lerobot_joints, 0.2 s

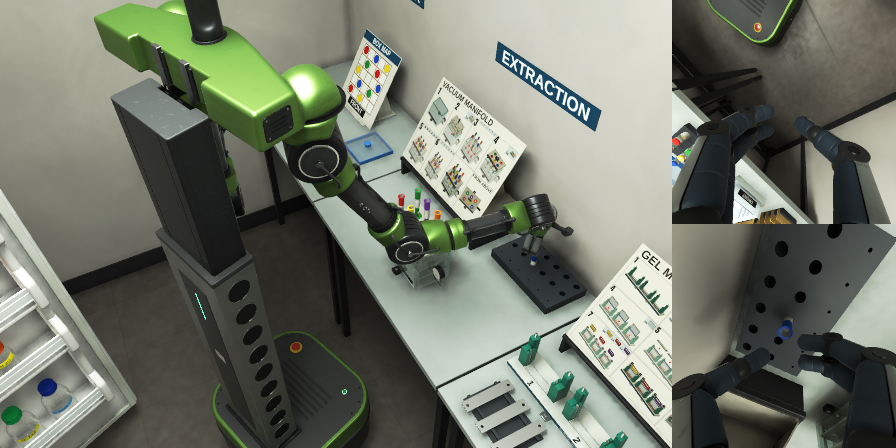R joints 32 24 71 34 -63 130, 630 -483 910, 11 3 -99, -97 -20 -12, 27, tips 0 -22 129, 12 22 131, -12 21 130. L joints 58 -16 128 -28 -95 -125, 203 481 946, 7 -12 -99, -50 86 -14, 22, tips 0 20 146, 12 -19 146, -12 -18 146. Torso joints 713. Base. Camera -482 -950 2148, 45 54 -71, 72 -69 -7
{"right_j1.pos": 31.8, "right_j2.pos": 24.5, "right_j3.pos": 71.1, "right_j4.pos": 34.5, "right_j5.pos": -62.7, "right_j6.pos": 129.8, "right_grip.pos": 21, "right_thumb_x.pos": 0.0, "right_thumb_y.pos": -22.3, "right_thumb_z.pos": 129.5, "right_index_x.pos": 11.5, "right_index_y.pos": 21.5, "right_index_z.pos": 130.8, "right_middle_x.pos": -11.5, "right_middle_y.pos": 21.1, "right_middle_z.pos": 130.2, "left_j1.pos": 58.3, "left_j2.pos": -15.6, "left_j3.pos": 127.7, "left_j4.pos": -28.0, "left_j5.pos": -94.9, "left_j6.pos": -124.8, "left_grip.pos": 18, "left_thumb_x.pos": 0.0, "left_thumb_y.pos": 20.4, "left_thumb_z.pos": 145.8, "left_index_x.pos": 11.5, "left_index_y.pos": -19.2, "left_index_z.pos": 146.2, "left_middle_x.pos": -11.5, "left_middle_y.pos": -18.5, "left_middle_z.pos": 146.4, "t1.pos": 712.9, "forward.pos": 0.0, "left.pos": 0.0, "turn_left.pos": 0.0}

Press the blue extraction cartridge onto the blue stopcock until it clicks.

{"right_j1.pos": 31.7, "right_j2.pos": 25.1, "right_j3.pos": 68.9, "right_j4.pos": 34.3, "right_j5.pos": -60.6, "right_j6.pos": 129.4, "right_grip.pos": 21, "right_thumb_x.pos": 0.0, "right_thumb_y.pos": -22.2, "right_thumb_z.pos": 129.0, "right_index_x.pos": 11.5, "right_index_y.pos": 20.9, "right_index_z.pos": 130.4, "right_middle_x.pos": -11.5, "right_middle_y.pos": 21.2, "right_middle_z.pos": 130.1, "left_j1.pos": 58.3, "left_j2.pos": -15.7, "left_j3.pos": 127.7, "left_j4.pos": -28.0, "left_j5.pos": -94.9, "left_j6.pos": -124.8, "left_grip.pos": 18, "left_thumb_x.pos": 0.0, "left_thumb_y.pos": 20.4, "left_thumb_z.pos": 145.8, "left_index_x.pos": 11.5, "left_index_y.pos": -19.3, "left_index_z.pos": 146.1, "left_middle_x.pos": -11.5, "left_middle_y.pos": -18.9, "left_middle_z.pos": 146.0, "t1.pos": 712.9, "forward.pos": 0.0, "left.pos": 0.0, "turn_left.pos": 0.0}
